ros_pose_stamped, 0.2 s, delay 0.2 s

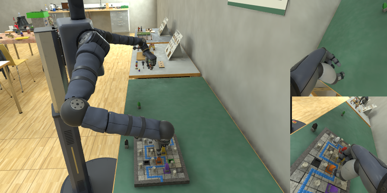R 246 -472 82, 1 2 -100, 37 93 2, 9, tips 15 29 124, 15 64 125, 7 43 73, -10 40 65, -22 39 59. L 601 399 143, 0 0 -100, -37 93 0, 8, tips 15 -30 124, 15 -64 126, 6 -43 74, -10 -40 66, -21 -39 60. Base. Camera -73 -1124 732, 33 82 -46, 92 -39 -3
right_pose: {position: {x: 0.2462, y: -0.4721, z: 0.0815}, orientation: {x: 0.189, y: 0.982, z: 0.009, w: 0.005}}
right_gripper: {position: 0.0090}
right_thumb: {thumb_x: 0.0147, thumb_y: 0.0295, thumb_z: 0.1244}
right_index: {index_x: 0.0153, index_y: 0.0639, index_z: 0.1252}
right_middle: {middle_x: 0.0067, middle_y: 0.0431, middle_z: 0.0733}
right_ring: {ring_x: -0.0098, ring_y: 0.0403, ring_z: 0.0650}
right_little: {little_x: -0.0217, little_y: 0.0389, little_z: 0.0586}
left_pose: {position: {x: 0.6007, y: 0.3991, z: 0.1428}, orientation: {x: 0.187, y: -0.982, z: 0.002, w: 0.001}}
left_gripper: {position: 0.0081}
left_thumb: {thumb_x: 0.0153, thumb_y: -0.0303, thumb_z: 0.1241}
left_index: {index_x: 0.0153, index_y: -0.0636, index_z: 0.1257}
left_middle: {middle_x: 0.0062, middle_y: -0.0434, middle_z: 0.0742}
left_ring: {ring_x: -0.0100, ring_y: -0.0403, ring_z: 0.0663}
left_little: {little_x: -0.0215, little_y: -0.0388, little_z: 0.0598}
base: {forward: 0.0000, left: 0.0000, turn_left: 0.000}

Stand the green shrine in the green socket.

right_pose: {position: {x: 0.2592, y: -0.4141, z: 0.0885}, orientation: {x: 0.161, y: 0.987, z: 0.009, w: 0.005}}
right_gripper: {position: 0.0092}
right_thumb: {thumb_x: 0.0148, thumb_y: 0.0292, thumb_z: 0.1245}
right_index: {index_x: 0.0152, index_y: 0.0637, index_z: 0.1251}
right_middle: {middle_x: 0.0057, middle_y: 0.0431, middle_z: 0.0740}
right_ring: {ring_x: -0.0098, ring_y: 0.0404, ring_z: 0.0660}
right_little: {little_x: -0.0216, little_y: 0.0388, little_z: 0.0582}
left_pose: {position: {x: 0.6008, y: 0.3991, z: 0.1428}, orientation: {x: 0.187, y: -0.982, z: 0.002, w: 0.001}}
left_thumb: {thumb_x: 0.0154, thumb_y: -0.0302, thumb_z: 0.1241}
left_index: {index_x: 0.0152, index_y: -0.0635, index_z: 0.1256}
left_middle: {middle_x: 0.0061, middle_y: -0.0434, middle_z: 0.0738}
left_ring: {ring_x: -0.0100, ring_y: -0.0404, ring_z: 0.0663}
left_little: {little_x: -0.0213, little_y: -0.0387, little_z: 0.0599}
base: {forward: 0.0001, left: 0.0000, turn_left: 0.000}
